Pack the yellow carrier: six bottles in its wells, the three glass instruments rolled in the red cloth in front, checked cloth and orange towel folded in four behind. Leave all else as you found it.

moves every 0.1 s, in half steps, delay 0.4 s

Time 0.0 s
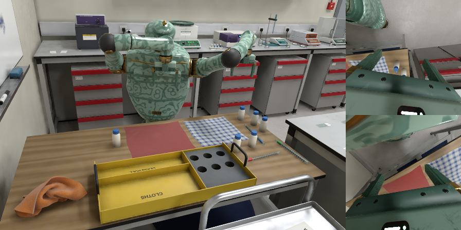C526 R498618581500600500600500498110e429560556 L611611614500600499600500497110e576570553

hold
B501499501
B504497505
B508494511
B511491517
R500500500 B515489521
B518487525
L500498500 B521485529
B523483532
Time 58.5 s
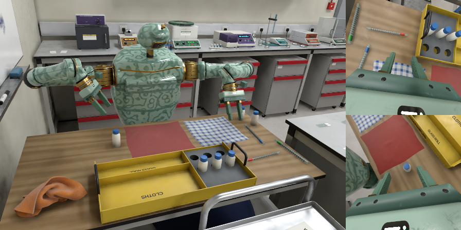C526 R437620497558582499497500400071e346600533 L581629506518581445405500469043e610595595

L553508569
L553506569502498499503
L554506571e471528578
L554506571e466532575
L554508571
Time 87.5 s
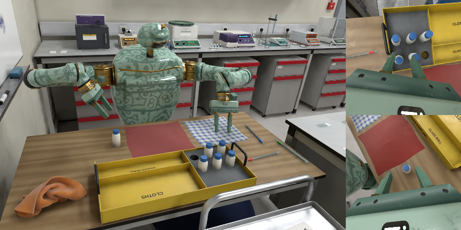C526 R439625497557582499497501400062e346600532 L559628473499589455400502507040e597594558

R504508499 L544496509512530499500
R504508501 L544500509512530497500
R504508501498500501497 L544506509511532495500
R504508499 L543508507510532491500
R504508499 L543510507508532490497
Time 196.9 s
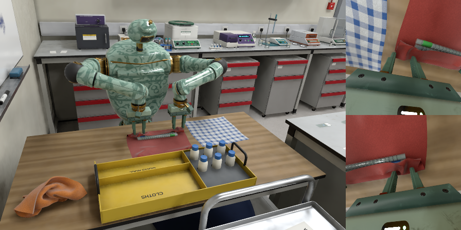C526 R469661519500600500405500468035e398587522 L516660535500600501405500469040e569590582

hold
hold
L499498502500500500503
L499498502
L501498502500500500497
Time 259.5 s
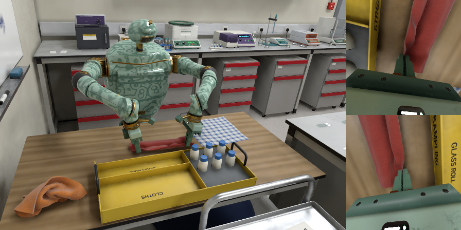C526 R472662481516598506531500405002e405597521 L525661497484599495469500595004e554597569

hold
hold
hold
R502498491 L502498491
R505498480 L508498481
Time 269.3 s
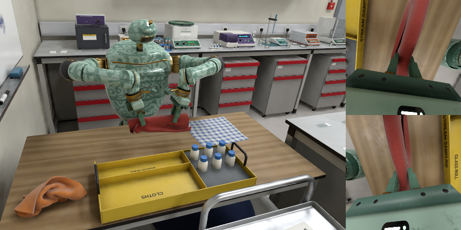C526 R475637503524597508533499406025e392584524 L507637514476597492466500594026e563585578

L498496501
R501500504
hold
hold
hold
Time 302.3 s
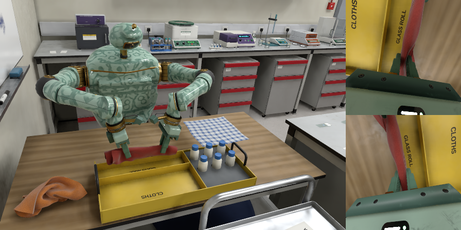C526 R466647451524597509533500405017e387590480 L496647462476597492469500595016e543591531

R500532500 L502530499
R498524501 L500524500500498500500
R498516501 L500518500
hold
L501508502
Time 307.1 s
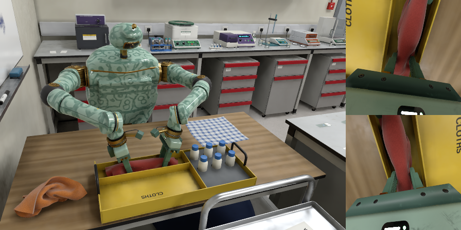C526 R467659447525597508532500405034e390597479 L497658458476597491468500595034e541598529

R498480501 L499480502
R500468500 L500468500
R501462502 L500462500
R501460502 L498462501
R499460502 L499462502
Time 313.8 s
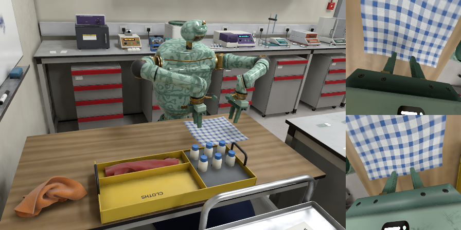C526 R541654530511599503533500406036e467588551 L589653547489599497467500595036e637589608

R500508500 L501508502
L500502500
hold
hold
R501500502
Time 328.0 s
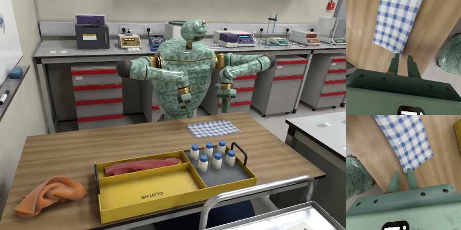C526 R535652551528592472502470405026e448590554 L584651570498592461454534582022e650589622

R512480499521520493500 L507476504519488516500
R517484495515524494500 L507476504517488516504
R523488494508528498500 L513476503512484513500
R529490492502532499500 L521474503506478509500
R533492491498534499500 L526474504501474504500
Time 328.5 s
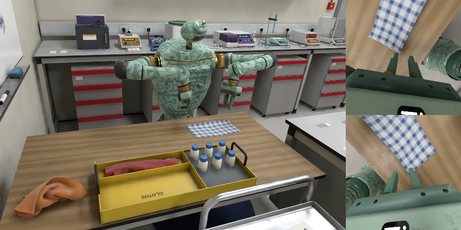C526 R536646550533594489484494402030e445592555 L585645571486596476442511581027e652588626

R530492490498534499503 L530474503499474502500
R530492490498534499500 L532474502498474501500
R530492490498534499500e540484494 L532472504496472501504
R530492490499532498500 L532474504496472501500
R529490492500532500500 L532474504498472501505
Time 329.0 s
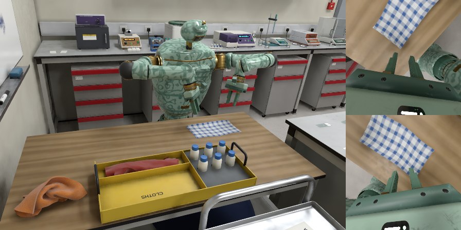C526 R543644548531594484457499410032e452591553 L590639572481596480428500569031e655588630

R529492490498534501500 L532474502498472501500
R530492490498534499500 L530474503498472501500
R531492492498532499500 L532472504496474501500
R529492492499532498503 L532474504496474501500
R529492492500534500500 L532474504498472501500
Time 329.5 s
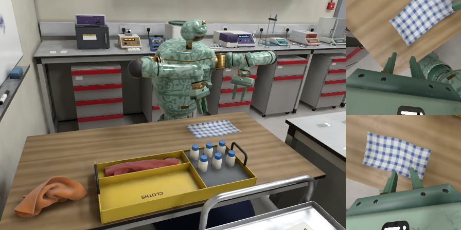C526 R551642546526593475432499427033e463588551 L599632572486595473413501549036e658586638

R529492492498534501500 L530474503498472501503
R525492491498528499500 L526478504498476501500
R519494495499522498500 L524480504498482501500
R514494496500516500500 L515486502498486501500
R510496497498512501500 L511490501500490500500
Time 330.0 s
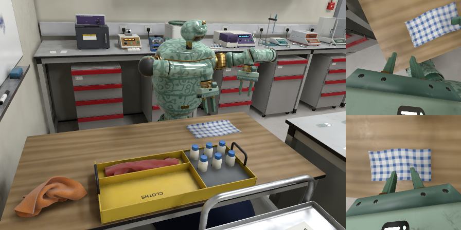C526 R559640543517593468413499451036e476585551 L607625573492594468403500525036e659585644

L504494501500496500500
hold
hold
hold
R504512499
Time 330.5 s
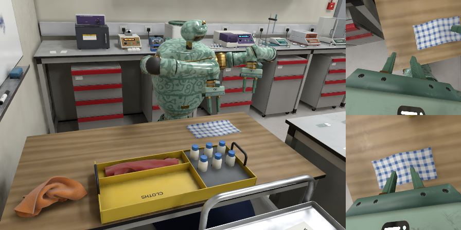C526 R564639542512593464406499467036e484584552 L612622573496594466401500511039e660584647

R505530497502500499503
R506546492
R508552492499500498500
R509556494499500498500
R507556494
R505548495
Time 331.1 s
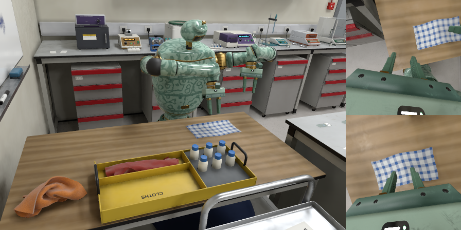C526 R564642541512593465406499467039e485586552 L612621573496594466401500511039e660584647

R501540498
R498528501
R499520502
hold
hold
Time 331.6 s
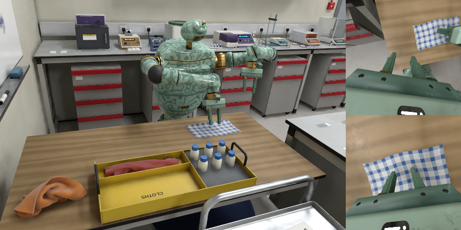C526 R566656539512593465406500467039e487595551 L612621573496594466401500511039e660584647

R500498500
hold
hold
R500502500
R500504500
R499504498
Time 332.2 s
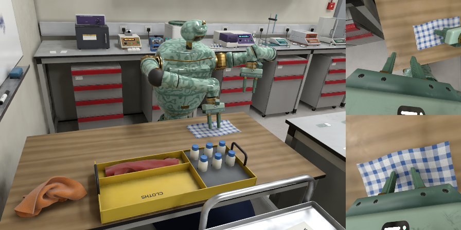C526 R566661539513593465406500467039e487598550 L612621573496594466401500511039e660584647

R499504498
R499506498
R500506500
R502506499
R501506498
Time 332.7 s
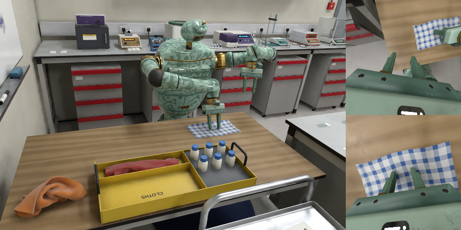C526 R566662539513593465406500467039e488598550 L612621573496594466401500511039e660584647

hold
R500506500
hold
hold
R500506500500500500494
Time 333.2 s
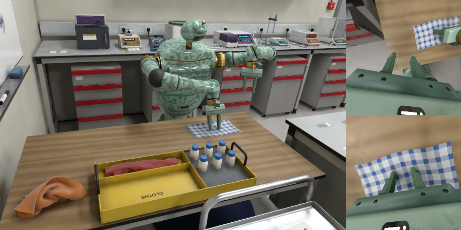C526 R567663538513593465406500467039e488599550 L612621573496594466401500511039e660584647

hold
hold
hold
R498506501502500499494
hold
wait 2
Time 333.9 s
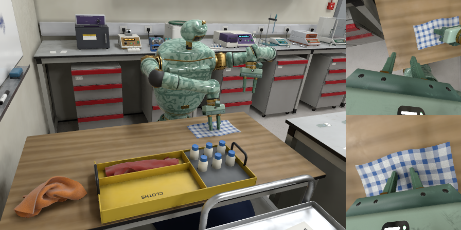C526 R567663538513593465406500467034e488599550 L612621573496594466401500511039e660584647

R500506500500500500494
hold
hold
R500508500
R500508500500500500494
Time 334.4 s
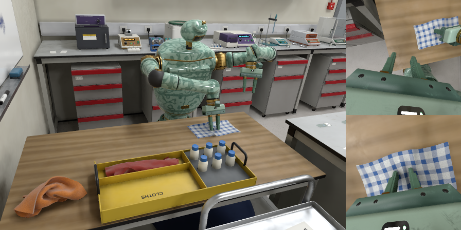C526 R567663538513593465406501467022e488599550 L612621573496594466401500511039e660584647

R501506502
hold
hold
R498508501502500499494
hold
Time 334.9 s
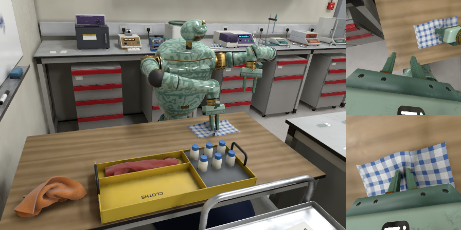C526 R567663538513593465406500467017e488599550 L612621573496594466401500511039e660584647

hold
R501506502
R501506502500500500496
R500508500
R498508501501500502503
hold
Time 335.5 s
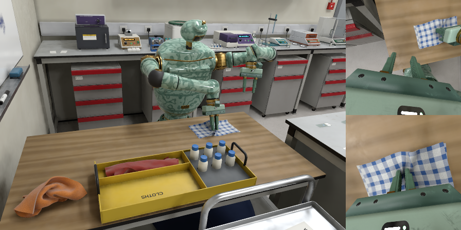C526 R567663538513593465406501467011e488599550 L612621573496594466401500511039e660584647

R498506501500500500497
hold
hold
R500508500
hold
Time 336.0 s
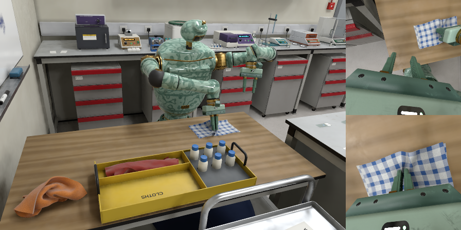C526 R567663538513593465406500467004e488599550 L612621573496594466401500511039e660584647

hold
hold
R499506502
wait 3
R500500500
R500494500
R501486502
R499478502
R499474502
R498474501 L501500502
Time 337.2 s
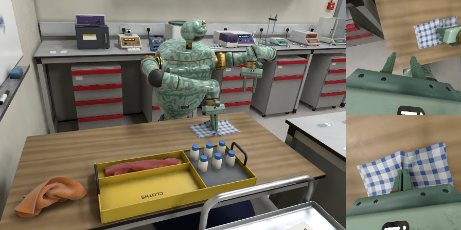C526 R567663538513593464406501467002e488599550 L612621573496594466401500511039e660584647

R500476500
R500478500
R501480502
R498482501
R498486501
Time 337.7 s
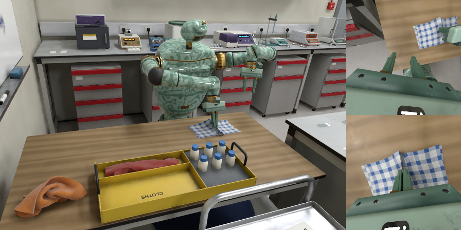C526 R567658538513593464406501467002e487596550 L612621573496594466401500511039e660584647

R500490500
hold
R501498502
hold
hold
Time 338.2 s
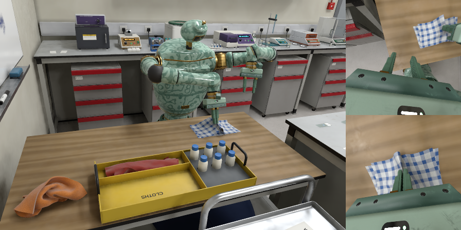C526 R567653538513593465406501467002e487593551 L612622573496594466401500511039e660584647

R498506501
R498512501
R499520502
R501524502
R501526502
R498524501
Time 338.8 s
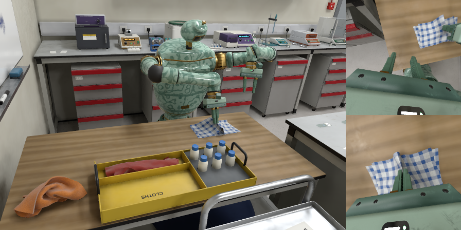C526 R567653538513593465406500467002e487593551 L612622573496594466401500511039e660584647

R498522501
R498518501
R501512502
R501508502
hold
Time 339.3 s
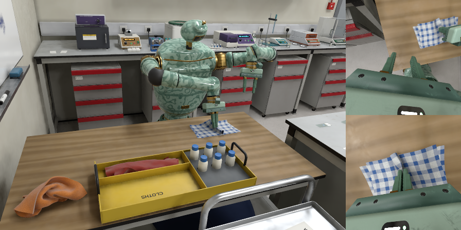C526 R566660538513593465406500467002e487597550 L612622573496594466401500511039e660584647

hold
R498500501
hold
hold
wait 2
R500502500
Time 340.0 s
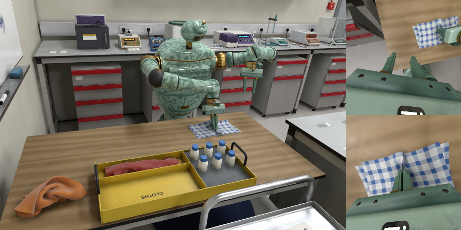C526 R566662538513593465406501467002e488599550 L612622573496594466401500511039e660584647

R500504500
R502506499
R501506498
hold
R500506500502500499510
R498504501500500500509
hold
R498502501
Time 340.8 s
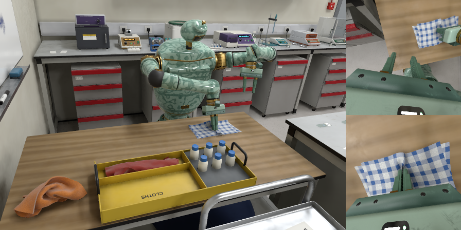C526 R567663538513593464406501467002e488599550 L612621573496594466401500511039e660584647

hold
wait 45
R498502501501500502506
hold
hold
R499500502
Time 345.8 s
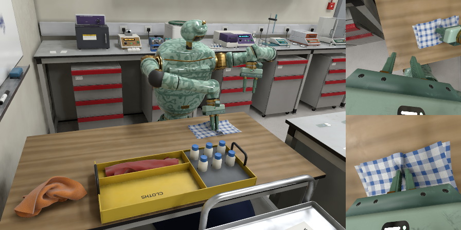C526 R567663538513593464406501467011e488599550 L612622573496594466401500511039e660584647

R499500502500500500507
R500502500
R500504500
hold
R500504500500500500507
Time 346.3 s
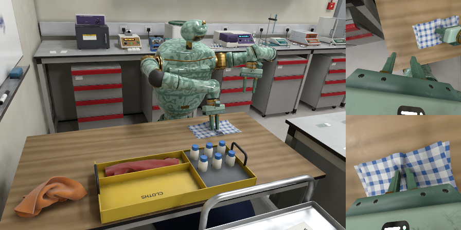C526 R567663538512593465406500467024e488599550 L612622573496594466401500511039e660584647

hold
R500506500
hold
R500506500502500499507
hold
R498504501
hold
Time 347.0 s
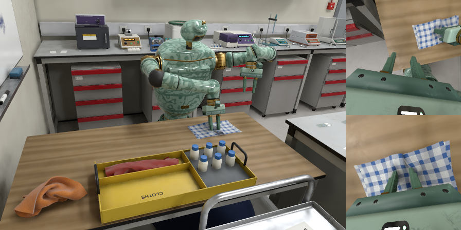C526 R567663538513593464405500467030e488599550 L612621573496594466401500511039e660584647

R498506499500500500507
hold
hold
hold
hold
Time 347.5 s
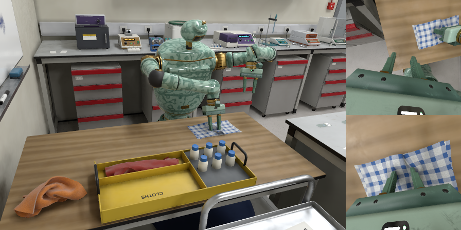C526 R567663538513593465405501467043e488599550 L612622573496594466401500511039e660584647

hold
R502494501500500500497 L505498505
R507482502500500500494 L515496509
R516468506501500502500 L524492514
R523462510 L530490521500498500500
R535472514507500502500 L533492522
R541488516514498505493 L532494521
R546496517516500504500 L529492517
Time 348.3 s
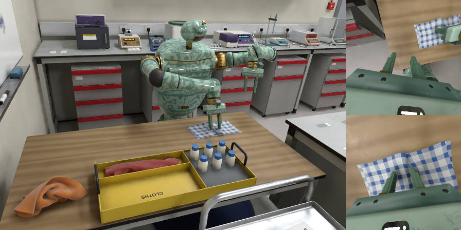C526 R568661538512593465405500467037e488598550 L614621574496594466401500511039e661584648

R548498518514500505496 L530492519
R546498519514500505500 L530492519
R546500519514500505497 L530492519
R543508516511500503500 L530492519
R539516515509500502500 L530492519
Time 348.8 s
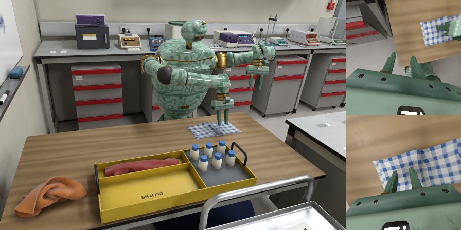C526 R578656542509596474405500467026e499595554 L623619579496594466401500510039e663586657

R530522511 L527494518
R520524507 L522494515
R512520505 L515496511
R507514504 L510496506
hold
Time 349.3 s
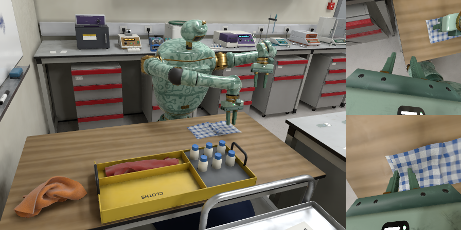C526 R589658546505599484405500467023e513598560 L631617584496594466401500510039e664588664

L501498502
R500500500
hold
hold
hold
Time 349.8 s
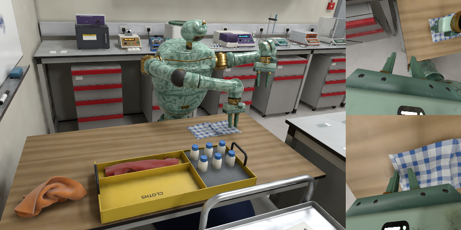C526 R592662547506599484405500467023e516601562 L634616586496594466401500510039e664589667

R498500501
R500504500
R499506498
R500506500
R499506498500500500497
R499506498500500500496
R500506500
R500506500500500500503
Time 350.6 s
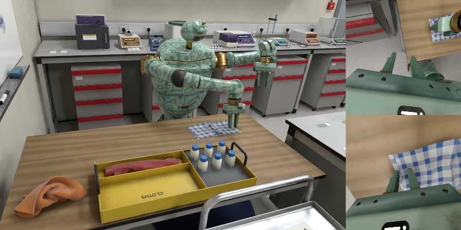C526 R592663547506599484405500467024e517601562 L634616586496594466401500510039e664589667

hold
hold
hold
hold
hold
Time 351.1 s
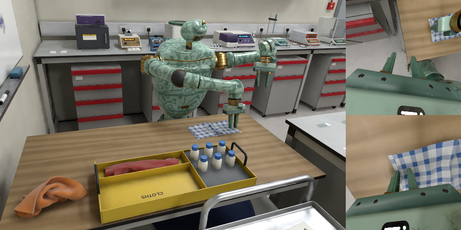C526 R592663547505599484405500467021e517602562 L634616586497594466401500510039e664589667

R498506501500500500494
R496506499
R496506499500500500497
R496506499
R494506500500500500495
R493506498
R493506498500500500497
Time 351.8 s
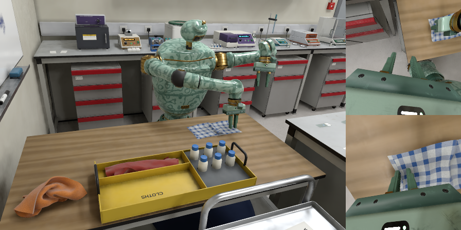C526 R592663547505599484405500467017e517602562 L634616586497594466401500510039e664589667

hold
R496506499500500500497
R493506498
R493506498
R493506498
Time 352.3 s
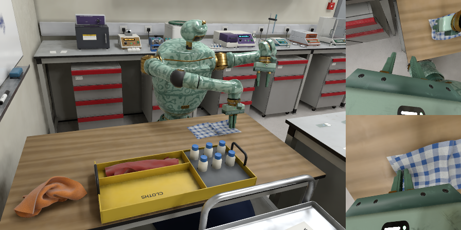C526 R591663546505598484405500468006e515601561 L634616586497594466401500510039e664589667

hold
R496506499
hold
hold
hold
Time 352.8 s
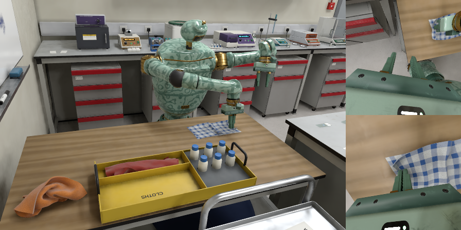C526 R590663546506598484405500467002e514601561 L634616586496594466401500510039e664589667

hold
R496500499
R496492499
R496482499
R496474501
R496476501
R496480499
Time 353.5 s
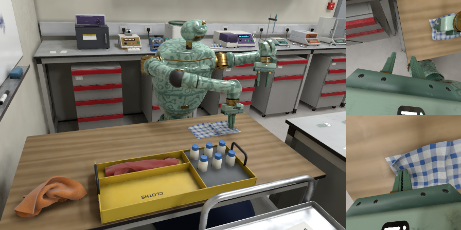C526 R589663546505598484405500467002e514601560 L634616586496594466401500510039e664589667

R496486499
R498490499
hold
hold
hold
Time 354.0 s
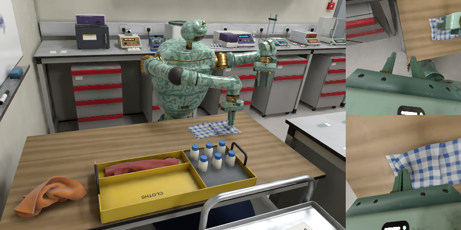C526 R588658546505598484405500467002e513598560 L634616586496594466401500510039e664589667

R503508503
R505516505
R507520504
R507520504
hold
hold
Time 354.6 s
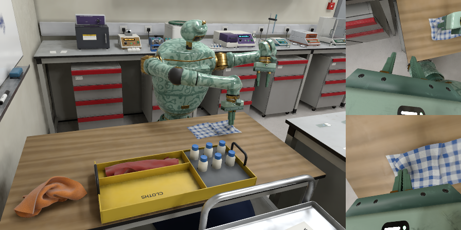C526 R589658546505599484405500467002e513598560 L634616586497594466401500510039e664589667

R500500500
hold
R501500502500500500511
R503498503
R507496504500500500521
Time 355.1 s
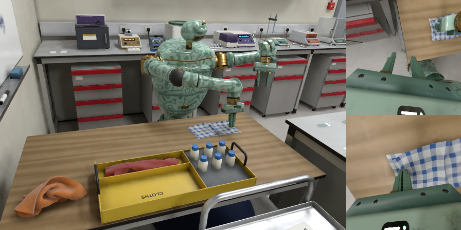C526 R590662546505598484405500467002e514600561 L634616586496594466401500510039e664589667

R510496506502500501500
R511496510507498502508
R506498509511498503500
R502500506514500505503
R500502506512500505500
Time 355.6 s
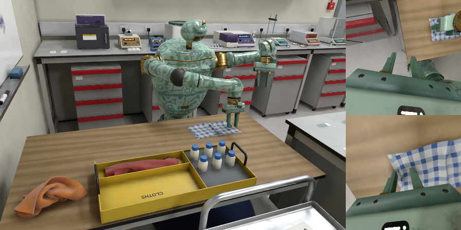C526 R591661547505599484405500468034e515600561 L634616586497594466401500510039e664589667

R500500506509500502500
R499500502504500501500
hold
hold
hold
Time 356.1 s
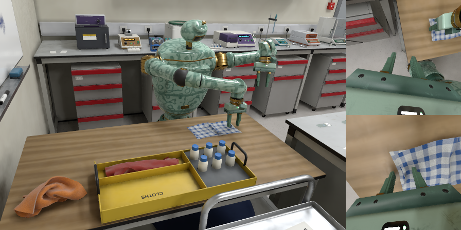C526 R592662548501600494406499467045e520601564 L634616586497594466401500510039e664589667

R501500502
R501504502
R498506501
R498506501
R500506500
R500506500
